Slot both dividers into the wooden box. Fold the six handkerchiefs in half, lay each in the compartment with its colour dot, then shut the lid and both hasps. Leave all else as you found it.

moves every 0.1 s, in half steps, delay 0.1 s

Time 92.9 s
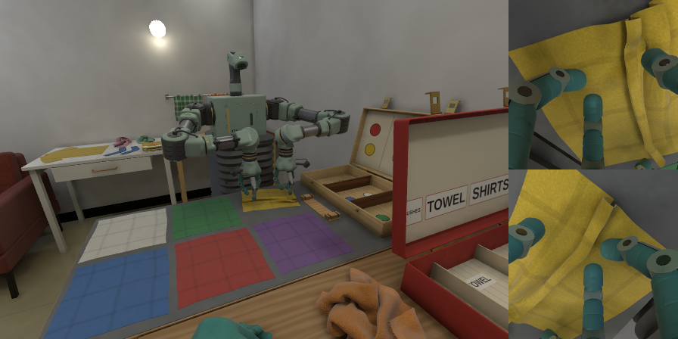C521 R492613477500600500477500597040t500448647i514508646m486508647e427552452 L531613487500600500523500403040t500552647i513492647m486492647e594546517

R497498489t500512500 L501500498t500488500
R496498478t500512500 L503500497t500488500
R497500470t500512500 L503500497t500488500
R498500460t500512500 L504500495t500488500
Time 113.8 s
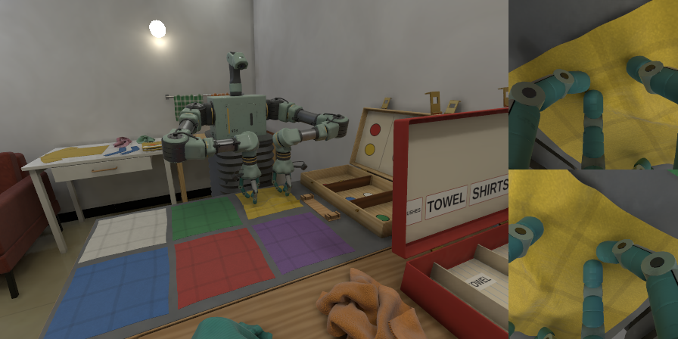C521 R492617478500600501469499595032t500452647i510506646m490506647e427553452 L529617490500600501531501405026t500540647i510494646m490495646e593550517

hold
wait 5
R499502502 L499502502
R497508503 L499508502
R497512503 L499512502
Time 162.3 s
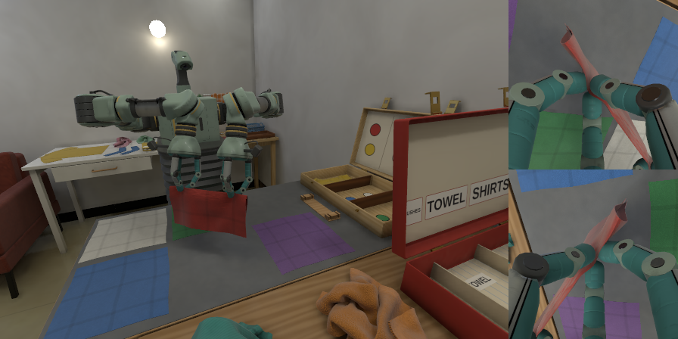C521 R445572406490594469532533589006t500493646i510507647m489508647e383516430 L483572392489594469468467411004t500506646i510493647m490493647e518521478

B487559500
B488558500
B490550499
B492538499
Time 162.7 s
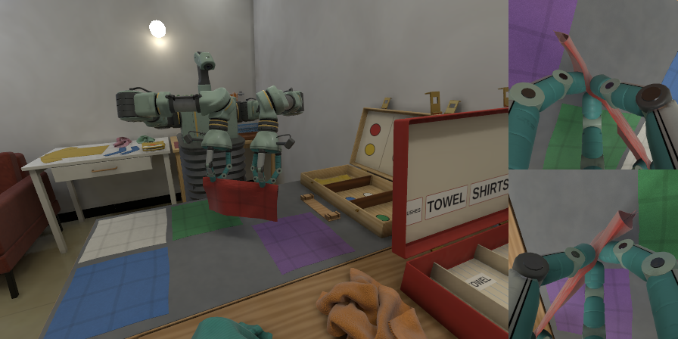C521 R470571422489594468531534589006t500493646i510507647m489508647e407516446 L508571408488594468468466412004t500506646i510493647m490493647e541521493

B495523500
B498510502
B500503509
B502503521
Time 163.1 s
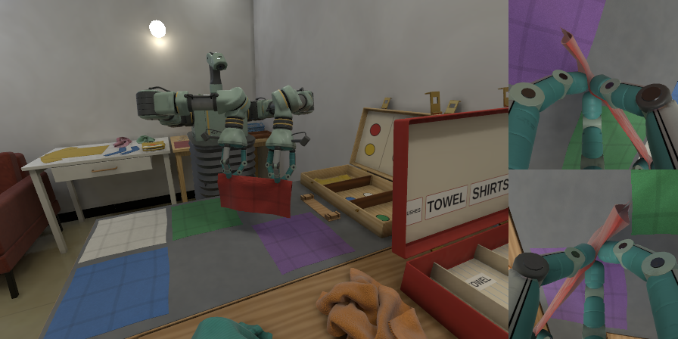C521 R477571426489594468531534589006t500493646i510507647m489508647e413516449 L515571412488594468468466411004t500506646i510493647m490493647e547521497

B503507535
B504510547
B505513557
B505515566
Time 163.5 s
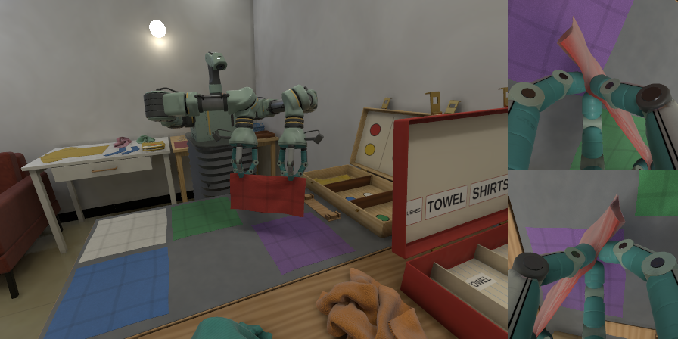C521 R494571429493594467522534592006t500493646i510507647m489508647e432516445 L534571420492594467478466409004t500506646i510493647m490493647e559521510

B505517573
B506517579
B506517582
B506518582
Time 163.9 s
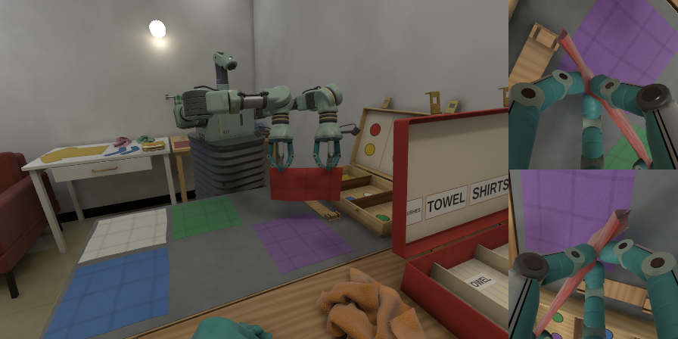C521 R529571443500594466502534594006t500493646i510507647m489508647e466516445 L569571442499594466497466406004t500506646i510493647m490493647e576521536

B506518580
B506517576
B505515571
B505513562
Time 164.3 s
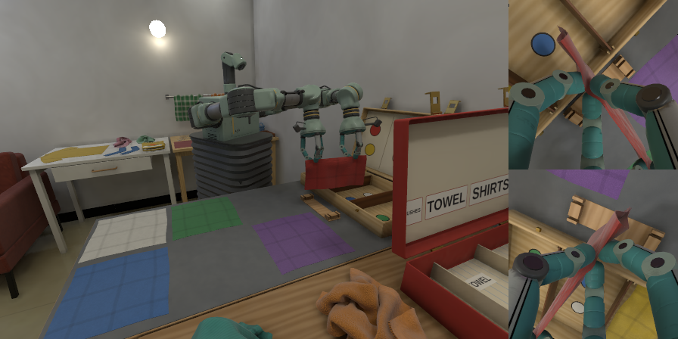C521 R559571462506594467483534593006t500493646i510507647m489508647e491516450 L598571469506594466516466407004t500506646i510493647m490493647e584521559

B504511552
B503509541
B502506529
B502503515
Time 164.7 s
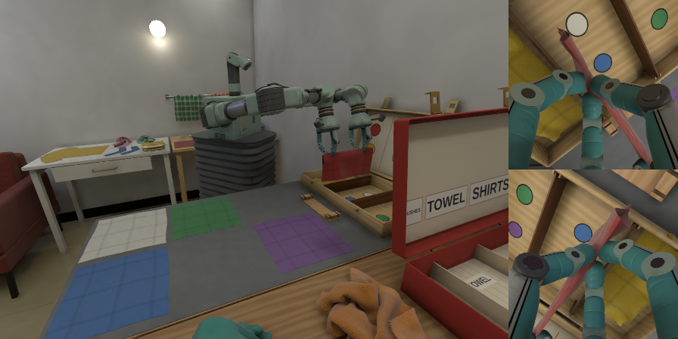C521 R578571481511594468469534589006t500493646i510507647m489508647e514516459 L616571494511594468530466411004t500506646i510493647m490493647e589521580

hold
hold
hold
hold
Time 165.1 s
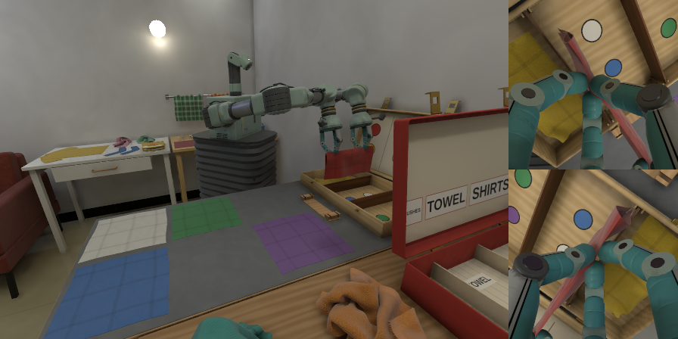C521 R581571484512594468467534588006t500493646i510507647m489508647e517516460 L619571498512594468532466412004t500506646i510493647m490493647e589521584

hold
hold
hold
hold
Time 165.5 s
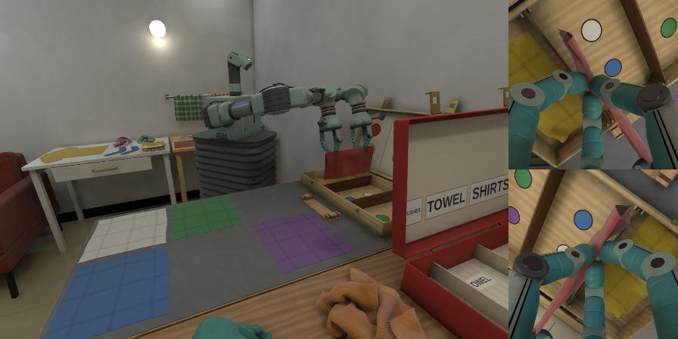C521 R581571484512594468467534588006t500493646i510507647m489508647e517516460 L619571498512594468532466412004t500506646i510493647m490493647e589521583

hold
hold
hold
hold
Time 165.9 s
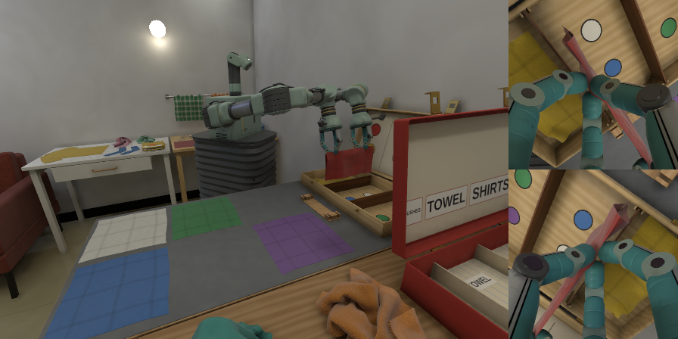C521 R581571484512594468467534588006t500493646i510507647m489508647e517516460 L619571498512594468532466412004t500506646i510493647m490493647e589521583

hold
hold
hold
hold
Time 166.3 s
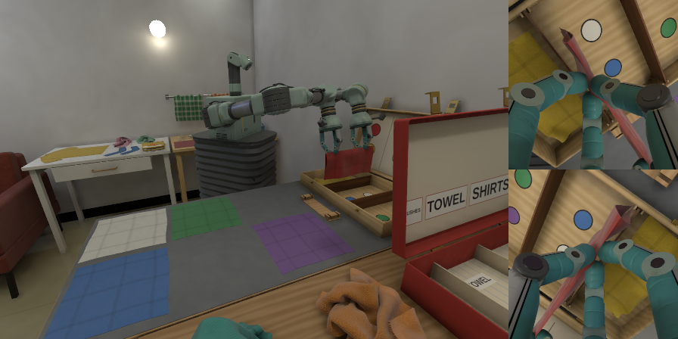C521 R581571484512594468467534588006t500493646i510507647m489508647e517516460 L619571498512594468532466412004t500506646i510493647m490493647e589521583

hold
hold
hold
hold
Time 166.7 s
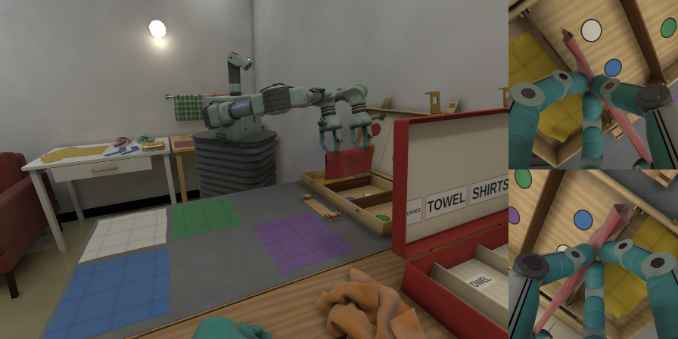C521 R581571484512594468467534588006t500493646i510507647m489508647e517516460 L619571498512594468532466412004t500506646i510493647m490493647e589521583

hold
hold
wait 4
R502500501 L502500501
R507504498 L507504498
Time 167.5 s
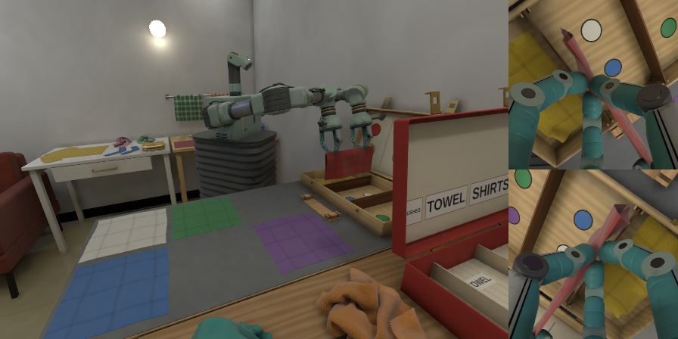C521 R581571484512594468467534588006t500493646i510507647m489508647e517516460 L619571498512594468532466412004t500506646i510493647m490493647e589521583

R516510495498500499500 L516510496498500499500
R521516494 L521516494
R525522493 L525524495
R522528496498500499500 L522528496499500498500
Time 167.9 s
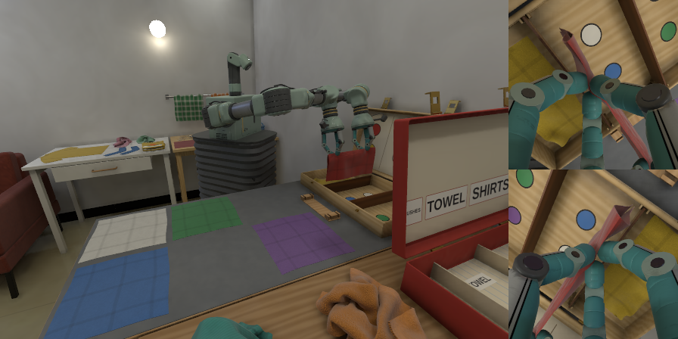C521 R584573483512594468467534588006t500493646i510507647m489508647e519517462 L622573497512594468532466412004t500506646i510493647m490493647e589523582

R515534498496502499500 L516534501
R510538503 L510538503
R503542505 L504540507498500499500
R500542506 L501542509
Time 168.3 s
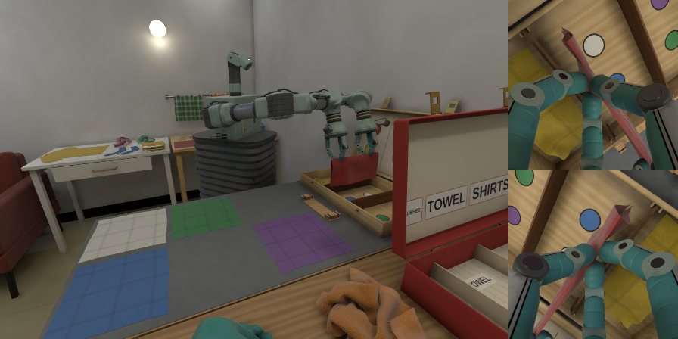C521 R587579482512593466468536588006t500493646i510507647m489508647e521521463 L625579496512594467532465412004t500506646i510493647m490493647e589526581

R496536511502500501500 L496536513500500500500
R494528519504500501500 L492528519504500501500
R487520529506500502500 L489520530506498502500
R483516536506500502500 L484516539506500502500
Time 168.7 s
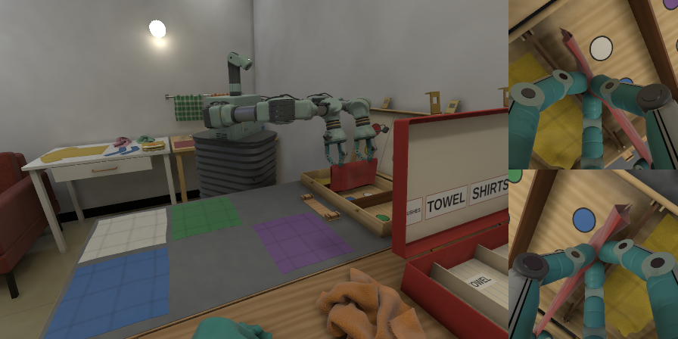C521 R587586484512594467468535588006t500493646i510507647m489508647e522526464 L625586498512594467532465412004t500506646i510493647m490493647e590531583

R481514542508500502500 L482514545506500502500
R480516544508500502500 L480514544508500502500
R481518542508500502500 L481516542508500502500
R482520538508500502500 L484520539508500502500
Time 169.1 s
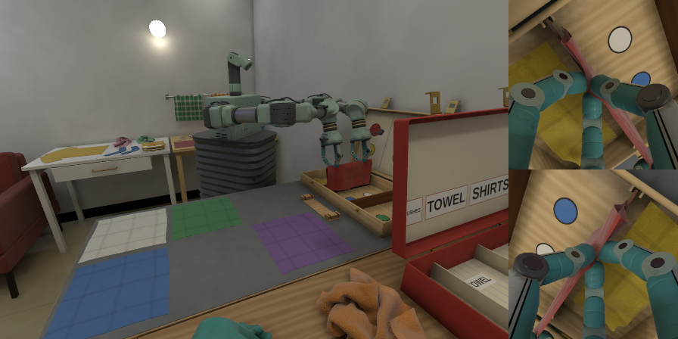C521 R585589491510595471467531589006t500493646i510507647m489508647e523528465 L623589505511595471533469411004t500506646i510493647m490493647e592531589

R485522535508500502500 L484522537508500502500
R485522535508500502500 L485524535507500504500
R485524535508500502500 L485522535507500504500
R483522535508500502500 L485522535508500502500
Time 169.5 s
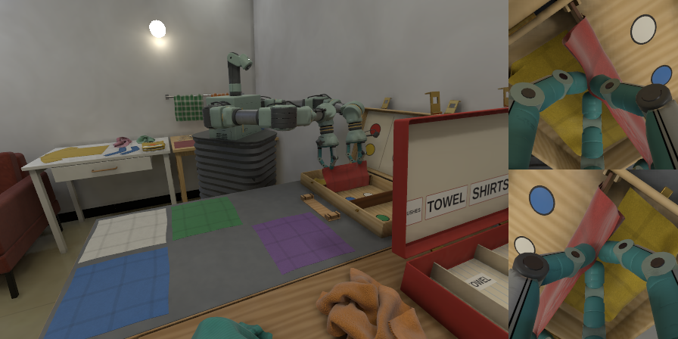C521 R582594498509597476467526591006t500493646i510507647m489508647e524533466 L620594512509596475533474409004t500506646i510493647m490493647e594532595

R483522535508500502500 L484522537508500502500
R483522535508500502500 L484522537510500503500
R485522535508500502500 L484522537510500503500
R485524535509500505500 L484522533510500503500
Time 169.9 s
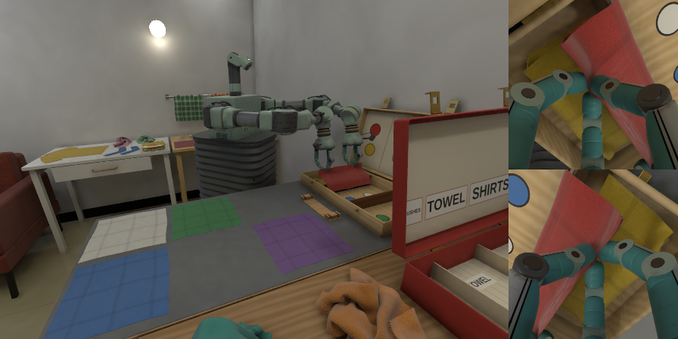C521 R580598503508598479467522592006t500493646i510507647m489508647e525536467 L618598518508598479534478408004t500506646i510493647m490493647e594533598

R486524533509500505500 L486524533508500502500
R484526531510500503500 L486526531507500504500
R485528529508500502500 L486528531507500504500
R485528529508500502500 L487528529510500503500
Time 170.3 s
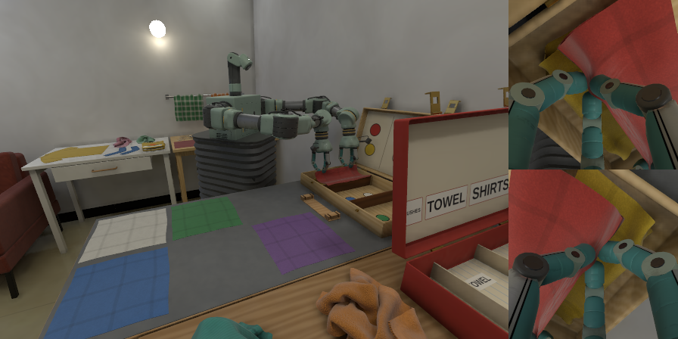C521 R578602509505599484466517593006t500493646i510507647m489508647e526541468 L616602523506599484534483407004t500506646i510493647m490493647e595535601

R487530529510500503500 L487530529510500503500
R487530527510500503500 L487530529510500503500
R488528526510500503500 L488528526508500502500
R489524522508500502500 L489524522508500502500
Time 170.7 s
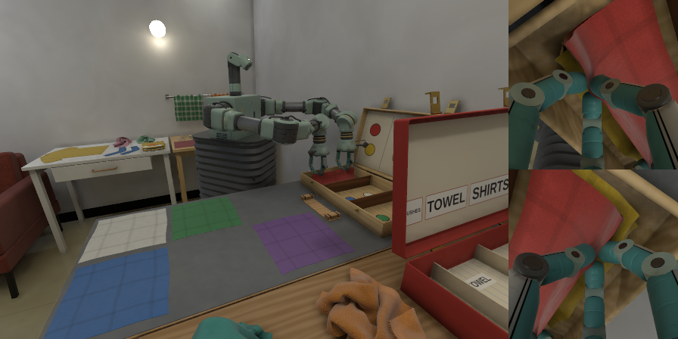C521 R576608515504599490466511593006t500493646i510507647m489508647e526546469 L614608529504599489534489407004t500506646i510493647m490493647e595537603

R490518518 L491518516506500502500
R492512512504500501500 L492512512
R494506506 L496504507502500501500
L497500503
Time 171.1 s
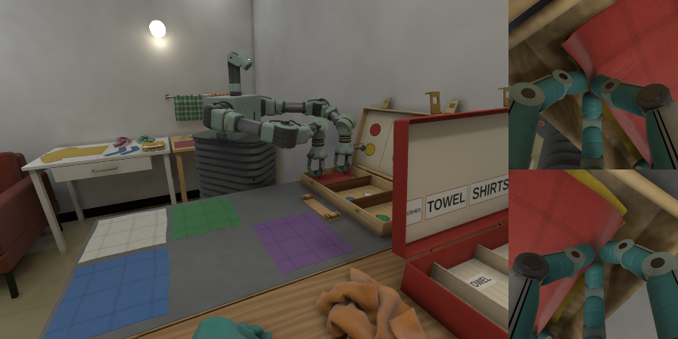C521 R575612518503600493466507594006t500493646i510507647m489508647e526550470 L613612532503600493534492406004t500506646i510493647m490493647e595538604

hold
hold
Lt500509499
Lt500509498
Lt500510499
